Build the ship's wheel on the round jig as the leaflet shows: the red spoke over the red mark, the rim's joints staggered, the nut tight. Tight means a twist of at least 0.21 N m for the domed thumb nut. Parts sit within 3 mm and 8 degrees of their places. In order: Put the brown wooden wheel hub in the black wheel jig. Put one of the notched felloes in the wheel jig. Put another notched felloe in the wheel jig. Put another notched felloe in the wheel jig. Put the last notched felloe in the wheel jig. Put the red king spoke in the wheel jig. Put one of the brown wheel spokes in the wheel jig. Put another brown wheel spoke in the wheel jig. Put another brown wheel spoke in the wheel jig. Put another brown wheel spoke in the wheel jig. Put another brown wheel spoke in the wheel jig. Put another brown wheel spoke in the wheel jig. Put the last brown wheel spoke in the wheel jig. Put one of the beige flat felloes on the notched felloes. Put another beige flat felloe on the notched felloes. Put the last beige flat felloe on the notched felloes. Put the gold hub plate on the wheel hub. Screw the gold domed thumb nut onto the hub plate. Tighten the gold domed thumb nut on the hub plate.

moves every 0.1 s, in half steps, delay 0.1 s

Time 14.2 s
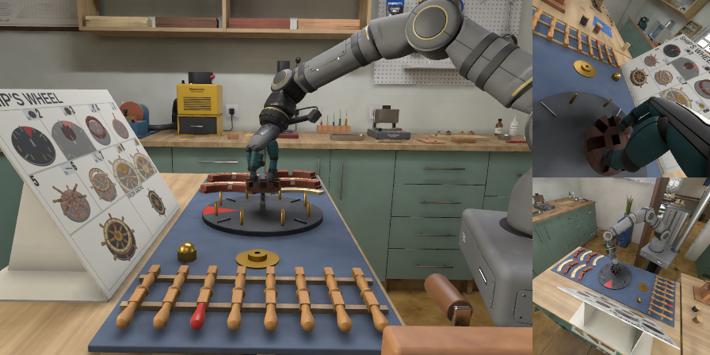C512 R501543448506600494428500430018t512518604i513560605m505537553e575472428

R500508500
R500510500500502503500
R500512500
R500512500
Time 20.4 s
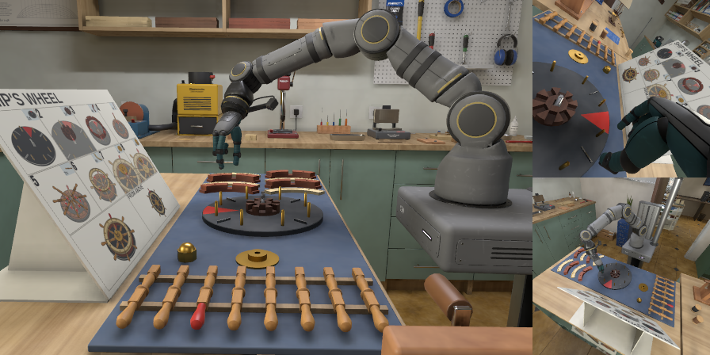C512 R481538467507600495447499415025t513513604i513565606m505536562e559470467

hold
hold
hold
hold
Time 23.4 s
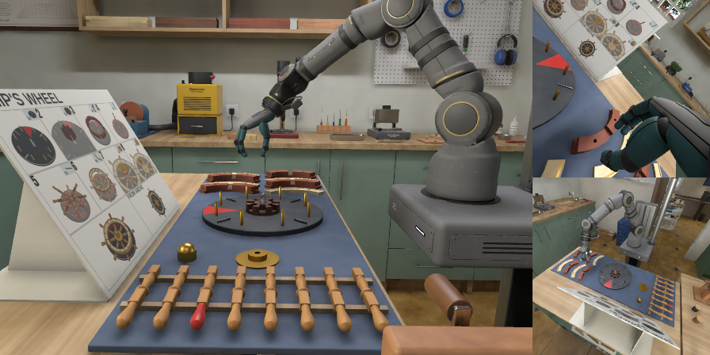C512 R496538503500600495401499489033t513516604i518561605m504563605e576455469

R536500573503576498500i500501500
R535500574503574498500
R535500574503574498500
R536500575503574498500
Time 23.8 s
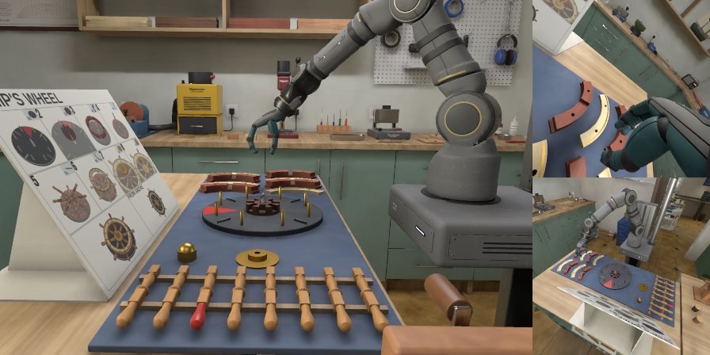C512 R503538517499600497408500538034t513516604i518563605m504563605e578452464

R537500577503576498500
R538504582503576498500
R540510585503576498500
R541522589503576498500
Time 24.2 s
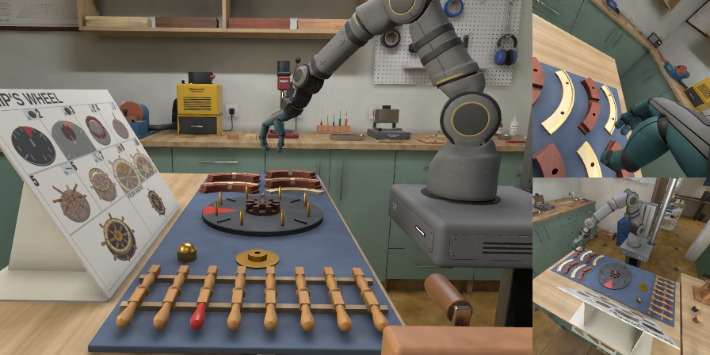C512 R509539531499600498433500574034t513516604i518563605m504563605e571454460

R540538585503572498500
R532556571502564496500
R522566551502552496500
R511566529502536496500
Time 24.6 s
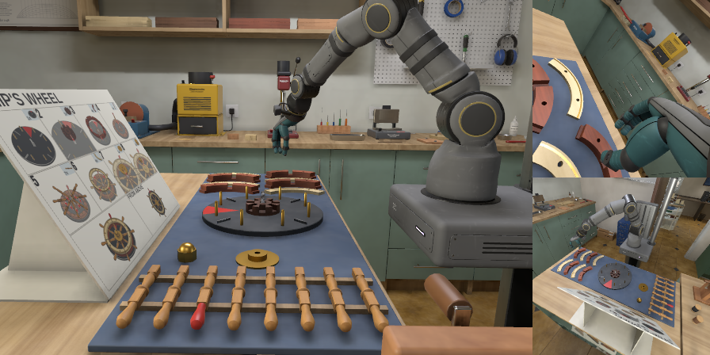C512 R516545544499600499469501595034t513516604i518563605m504563605e558464459

R505552514502520499500
R504532505
hold
hold
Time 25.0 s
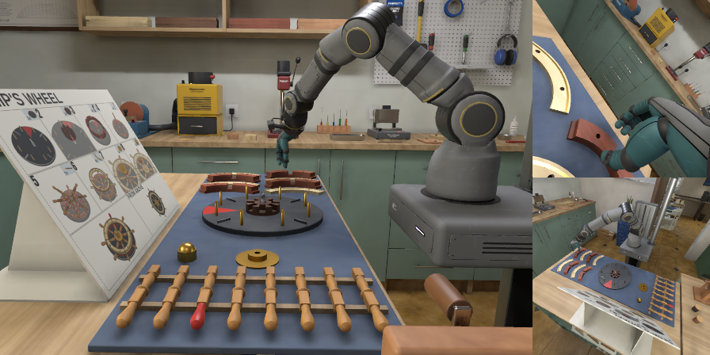C512 R517553547500600500480500598034t513516604i518563605m504563605e554469459

R499500498
hold
hold
R500508500500502500500
R498520501
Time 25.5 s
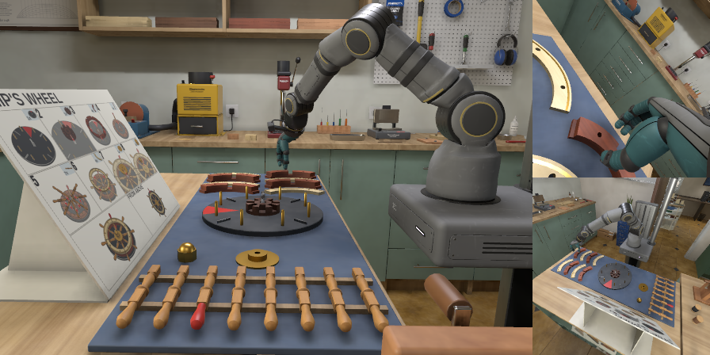C512 R517554547500600500480500598034t513516604i518563605m504563605e553469459

R497530500
R497532500
R497524500
hold
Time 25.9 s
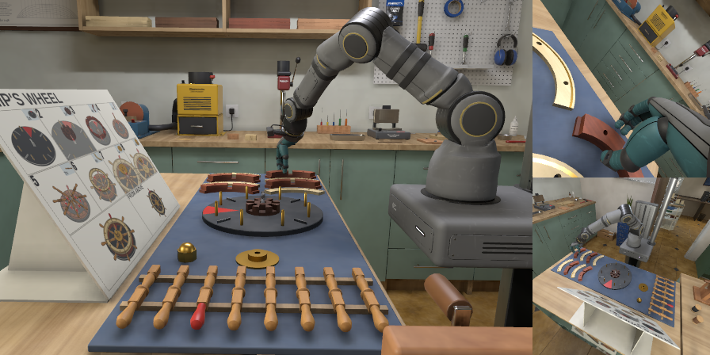C512 R517558547500600500481500598034t513516604i518563605m504563605e552472460

hold
R500500500
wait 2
Rt500504500i500496500m500495500
Rt500505500i500495500
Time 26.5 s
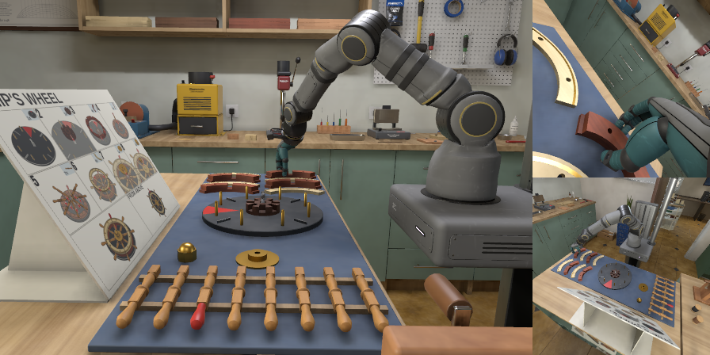C512 R517559547500600500481500598034t513516604i518563605m504563605e551472460

Ri500495500m500495500
Rt500504500i500495500m500495500
Rt500504500i500495500m500495500
Rt500504500i500495500m500495500
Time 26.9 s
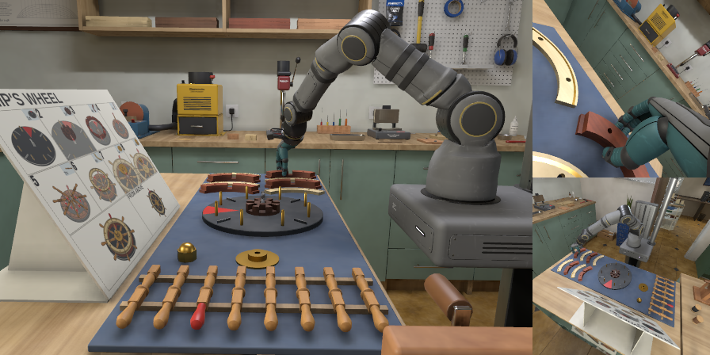C512 R517559547500600500481500598023t513521605i518556605m504556605e551472460

Rt500499500i500497500m500499500
Rt500504499i500498499m500499499
Rt500510497i500495498m500497498
Rt501514496i500494498m500496498
hold
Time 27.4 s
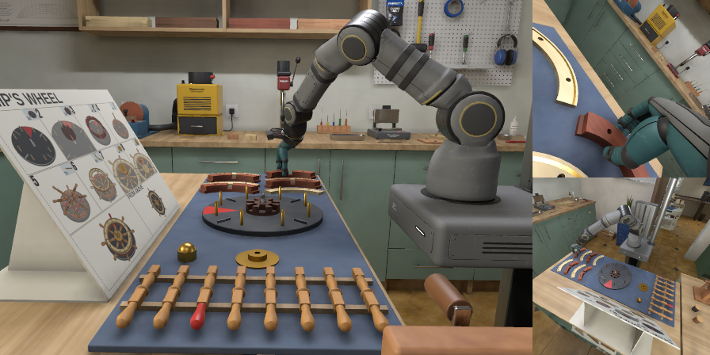C512 R517559547500600500481500598020t513522604i518554605m504554605e551472460

Rt501512497i499493498
Rm500495499
hold
hold
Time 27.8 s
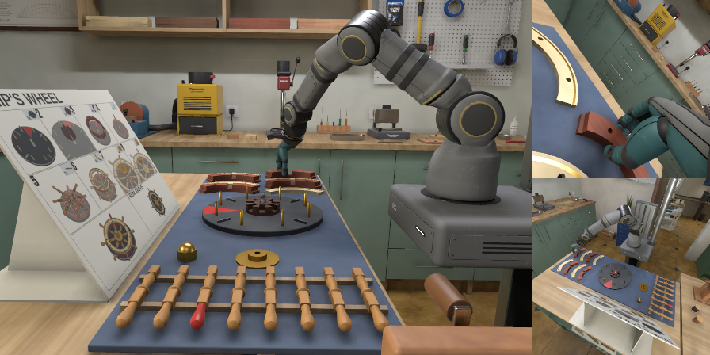C512 R517559547500600500481500598019t513523604i518554605m504555605e551472460

R500482500
R500462497500502500500
R501438487500508500500
R503424470500518500500e499484438
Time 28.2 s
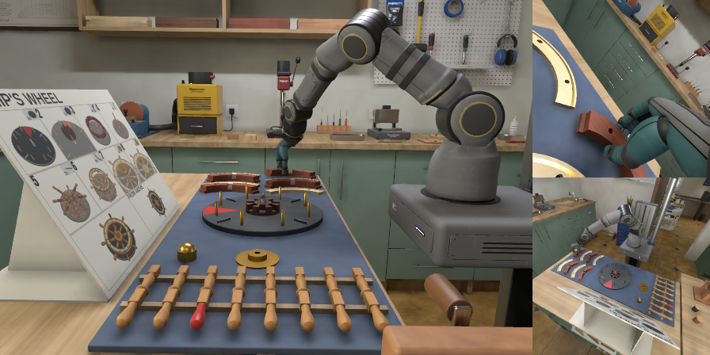C512 R517556547500600500482500598019t513523604i517554605m503554606e552470458

R505426432500532500500e494494400
R507440395500546500500e491506370
R510464368500558497500
R511480360500566497500
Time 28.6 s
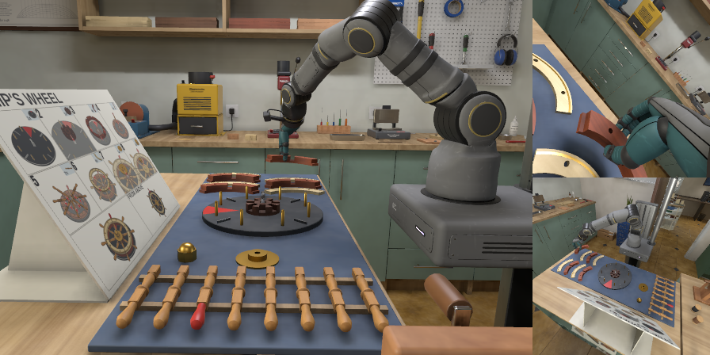C512 R518545535499600500501500600019t513523604i517554605m503554606e552470439

R512492362500570497500
R512496367502572499500
R512498372502572499500
R512500374500572497500
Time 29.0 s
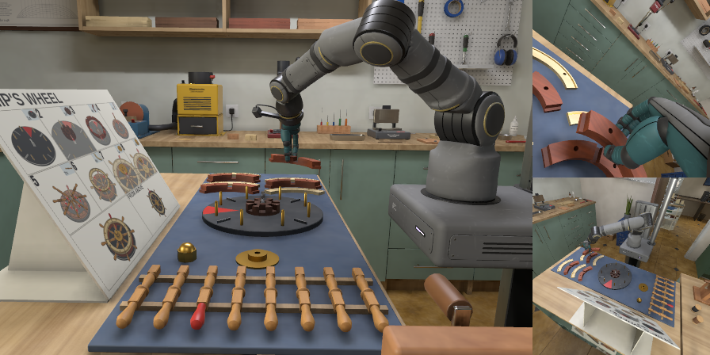C512 R520543512499600501540500592019t513523604i517554605m503554606e552477420

R512500374500570497500
R511500373499570498500
R511500370499570498500
R512502364498570497500
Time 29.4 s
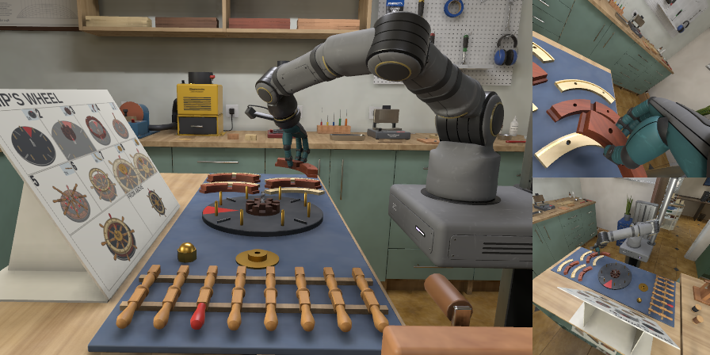C512 R522543490500600502573499568019t513523604i517554605m503554606e555482410

R511502360498568497500e520522460
R512504357498564497500
R511506370499554498500
R511512390499542498500
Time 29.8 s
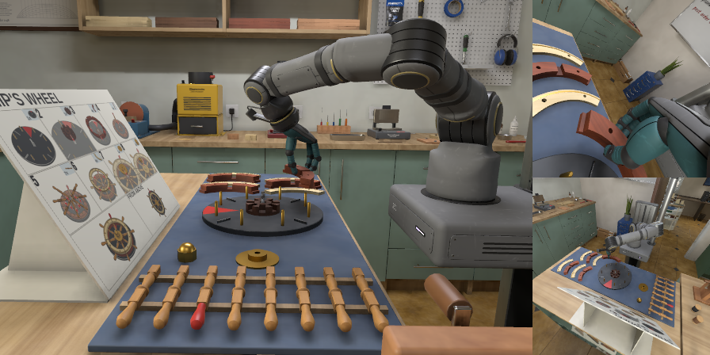C512 R523543470501600501592499540019t513523604i517554605m503554606e558485405

R507520422499528498500
R504524452496518498500
R503520478
R501512492497504500500
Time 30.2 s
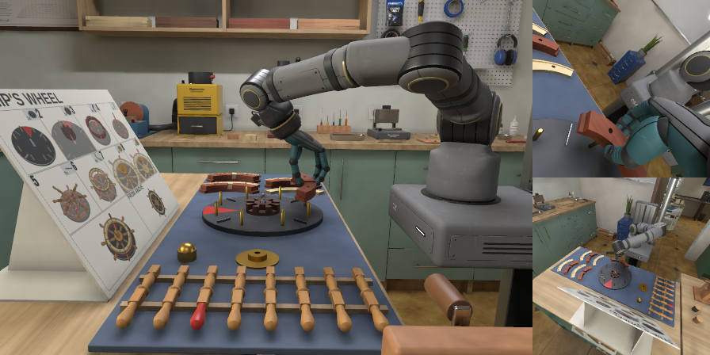C512 R525546454502600501598498521019t513523604i517554605m503554606e562486400

hold
hold
hold
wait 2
R500500503t500511497m500495497
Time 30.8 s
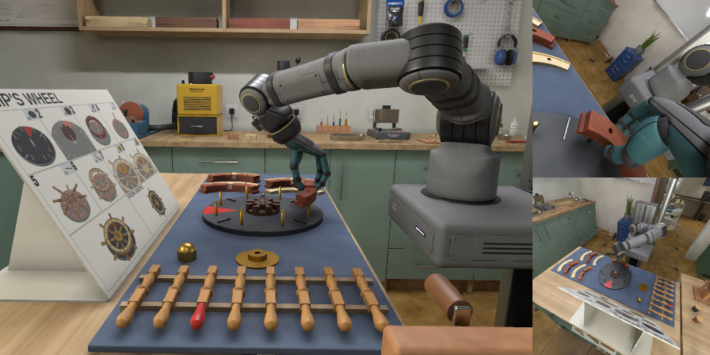C512 R525547453502600500598498519019t513523604i517554605m503554606e562487400

hold
hold
R499500506497498500500
R499504506493498498500
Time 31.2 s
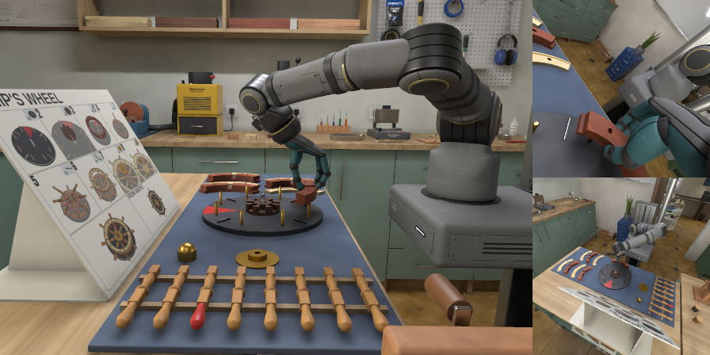C512 R525547453502600500598498519019t513523604i517554605m503554605e561487400

R500508507492496499500
R501512504
R500512503
R501514502
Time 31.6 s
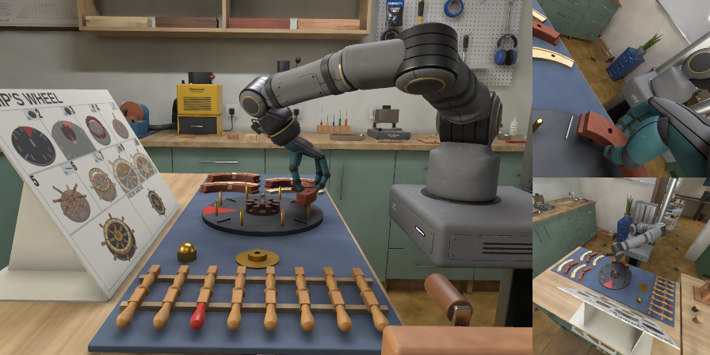C512 R525549453502600496598498521019t513523604i517554605m503554605e560487401

R501514502
R500514503
R498514501
R498514501
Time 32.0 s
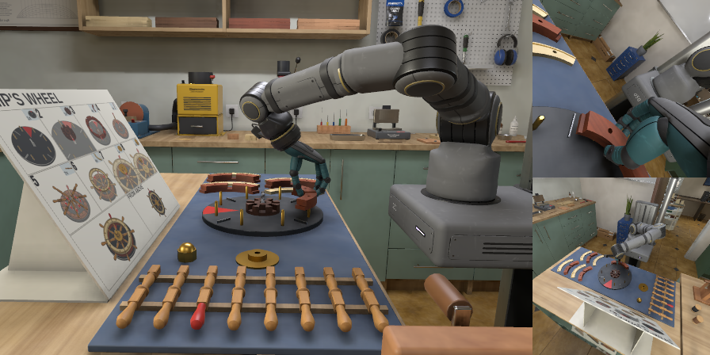C512 R525551454502600496598498521019t513523604i517554605m503554605e560488401

R498514501
R498514501
R498512501
R498514501
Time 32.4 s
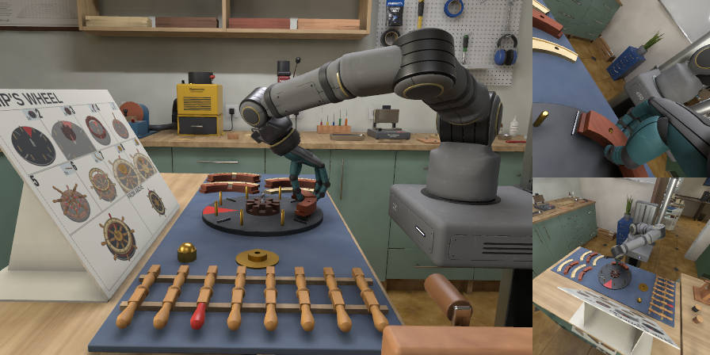C512 R525554453502600496598498521019t513523604i517554605m503554605e560489401

R500514503
R500514503
R500512503
hold
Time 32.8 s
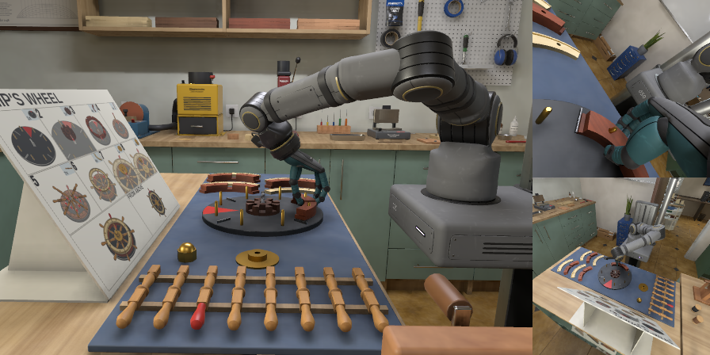C512 R525556453502600496598498521019t513523604i517554605m503554605e559489401

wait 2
Rt500506499i500496499m500498499
Rt500499500i500499500m500499500
Ri500501500m500501500
Rt500499500i500502500m500502500
Rt500498500i500502500m500503500
Rt500497500i500503500m500503500
Rt500494500i500506500m500506500
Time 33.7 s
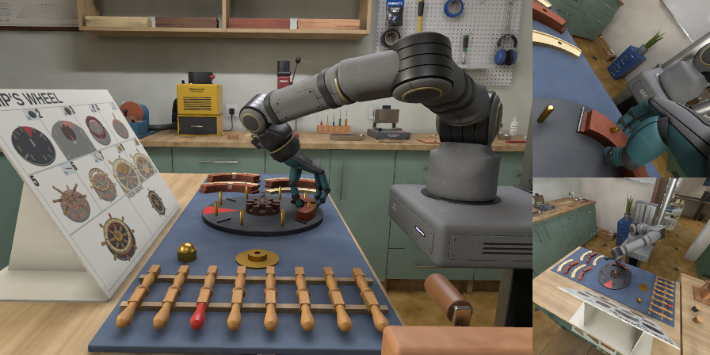C512 R525557454502600496598498521025t512520604i517557605m503558605e559490401

Rt500496500
hold
hold
R500490500
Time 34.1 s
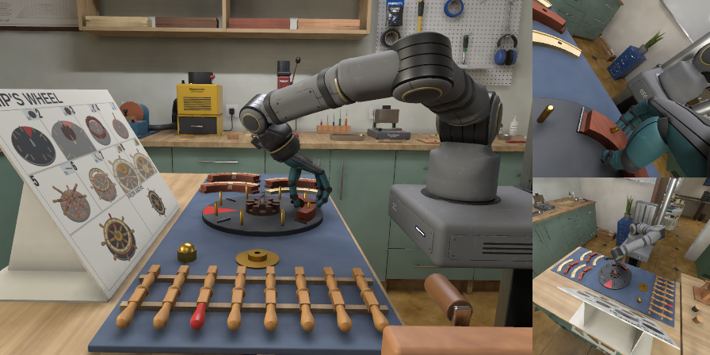C512 R525557454502600496598498521034t512516604i517562605m503562605e559490401

R500474500
R500454510500496500500
R500440527500488500500e505482504
R500438557500474500500
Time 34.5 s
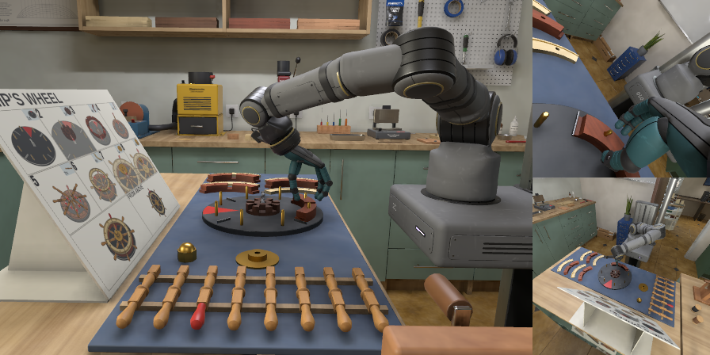C512 R525552454502600496597499522034t512516604i517563605m503562605e560488401

R500450592502456499500
R501466616503444500500
R501482623503436500500
R503492622502434503500
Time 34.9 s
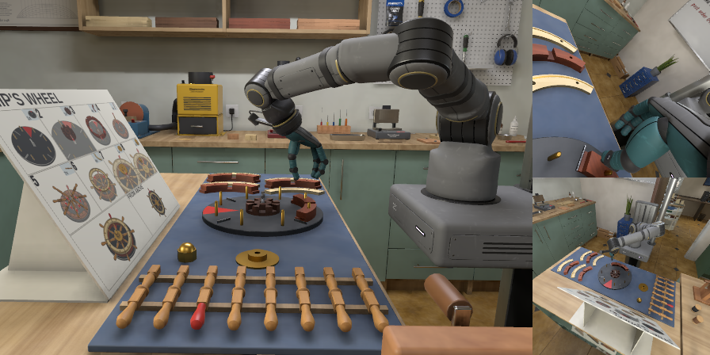C512 R525544469503600497589499546034t512516604i517563605m503562605e559485404

R502498618502432503500
R502500618502432503500
R501500616502432503500
R502504620502432503500
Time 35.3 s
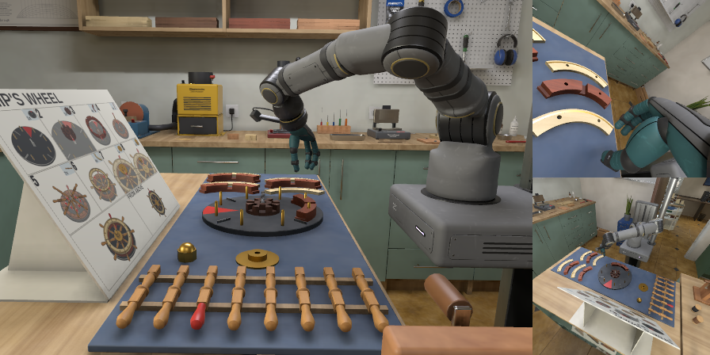C512 R525543491502600499561500579034t512516604i517563605m503562605e558479409

R501510626502434503500
R502522620502440503500
R502538603502450503500
R500546574502464503500
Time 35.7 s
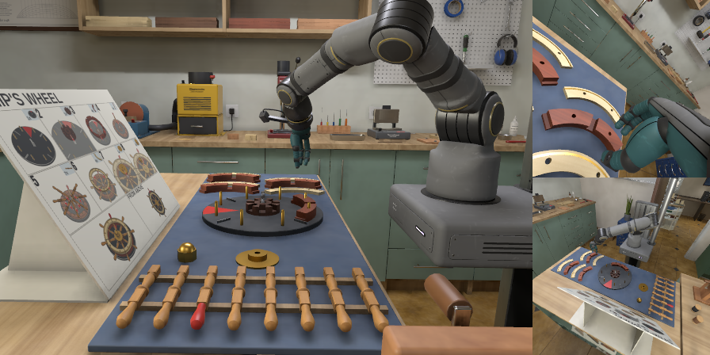C512 R526546509501600499533500594034t512516604i517563605m503562605e556474417

R500548544502476503500
R500538520
hold
hold
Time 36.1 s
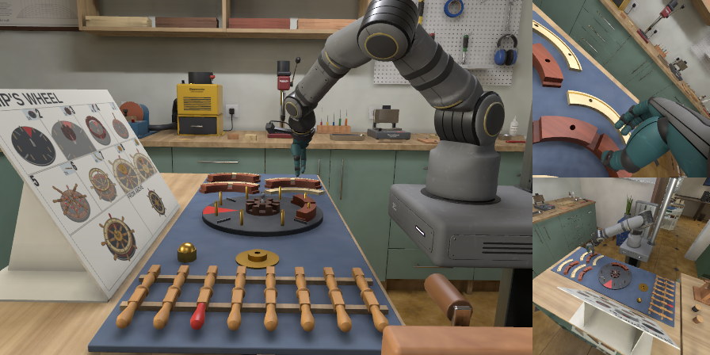C512 R526553517500600500519500598034t512516604i517563605m503562605e553472426

R500502500
hold
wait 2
R498510501
R500522500
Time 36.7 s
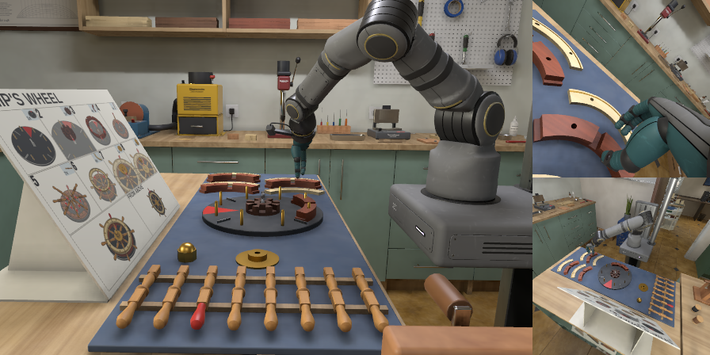C512 R526554517500600500519500598034t512516604i517563605m503562605e553472426

R500532500
R500532500
R500522500
hold
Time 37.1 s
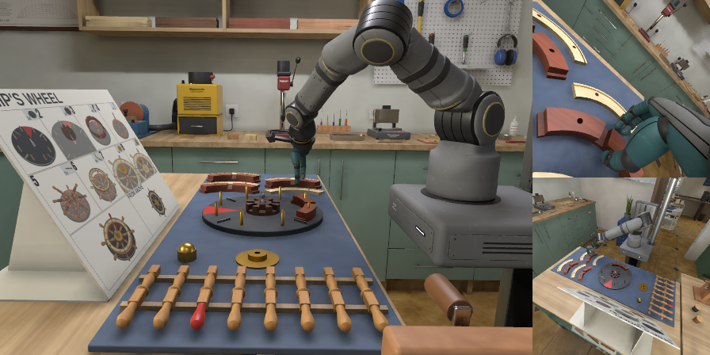C512 R526559516500600500519500598034t512516604i517563605m503562605e551474427

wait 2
Rt500503500i500497500m500498500
Rt500505500i500495500m500496500
Rm500496500
Rt500504500i500495500m500496500
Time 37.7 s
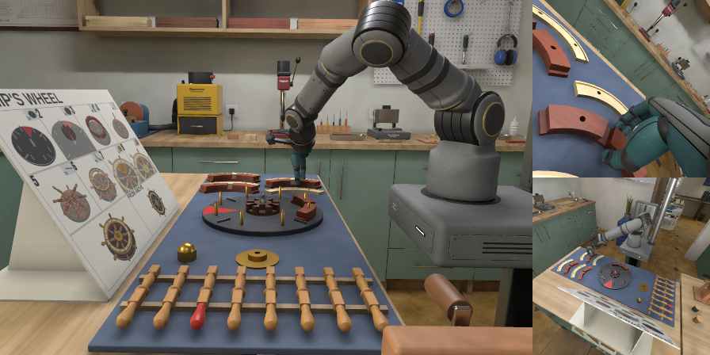C512 R526559516500600500519500598028t512519604i517559605m503560605e551475427

Rt500503500i500495500m500496500
Rt500503500i500495500m500496500
Rt500501500i500499500m500496500
Rt500499500m500495500
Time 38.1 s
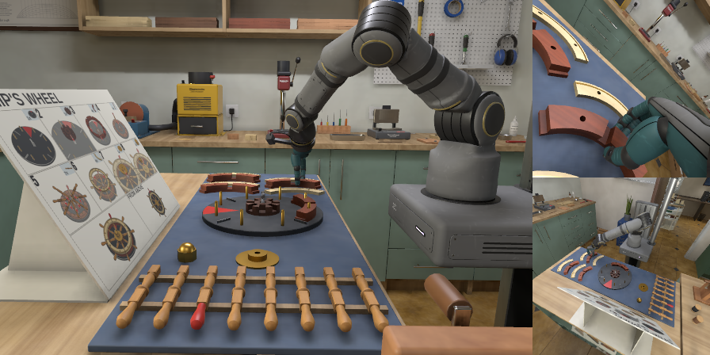C512 R526559516500600500519500598021t513521604i517555606m503556605e551475427

Rt500503499i500497499m501500500
Rt501508498i500494498m501500499
Rt501513497i500492498m500499499
Rt501513497i500492498m500497499
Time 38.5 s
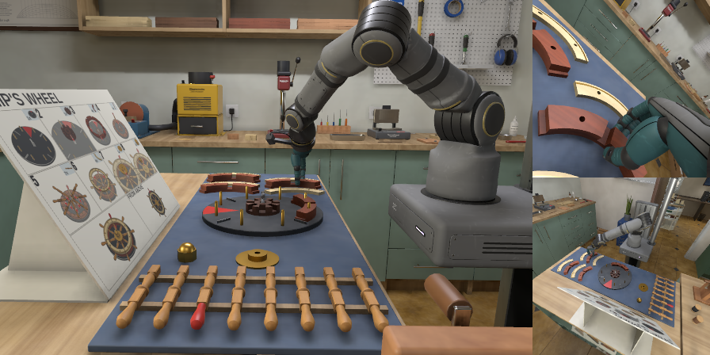C512 R526559516500600500519500598020t513522604i517554605m504555605e551475427

hold
Rm500496499
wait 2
R498484501
R499464498
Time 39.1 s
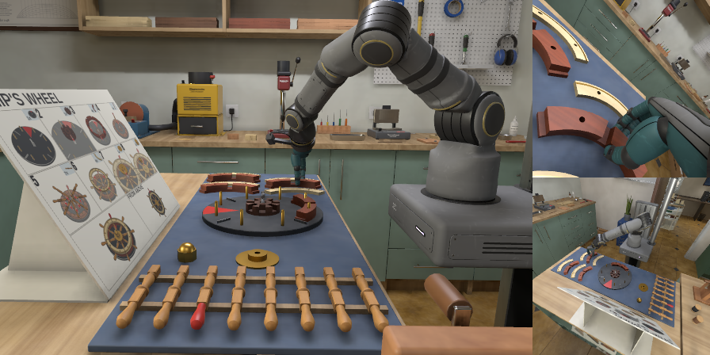C512 R526559516500600500520500598019t512523604i518554605m503555605e551474427

R496440491
R489426476
R473428443e534490445
R456440410500502500500
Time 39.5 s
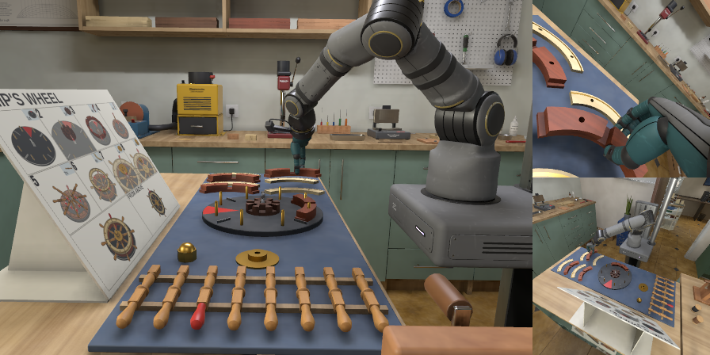C512 R524548513500600500519500598019t512523604i518554605m503555605e556471422

R445462384
R439480373502504499500
R439494371
R441500372500504500500
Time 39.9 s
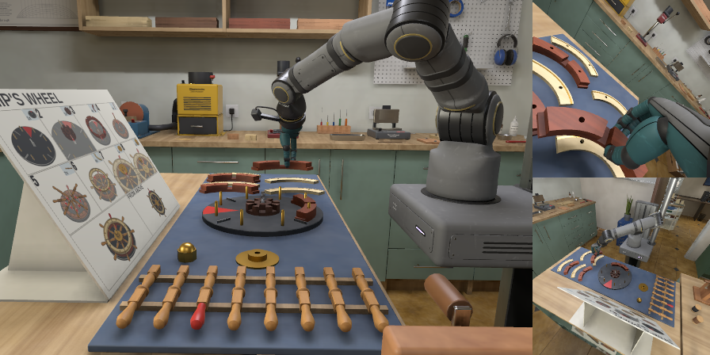C512 R515543492500600501521499598019t512523604i518554605m503555605e562475409

R446508383
R456512403500502500500
R469520434
R480524460
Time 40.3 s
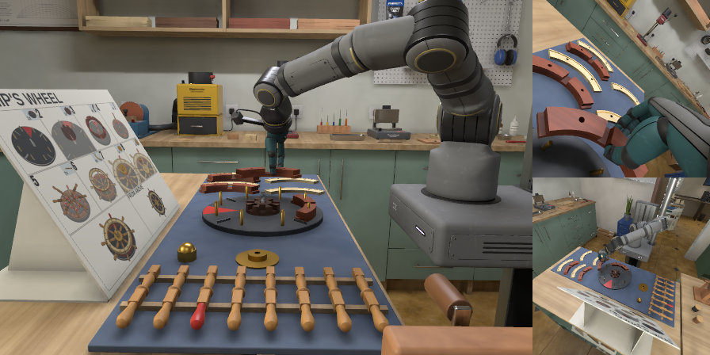C512 R507544475500600502522498597019t512523604i518554605m503555605e565479402

R490520483
R495510494
hold
hold
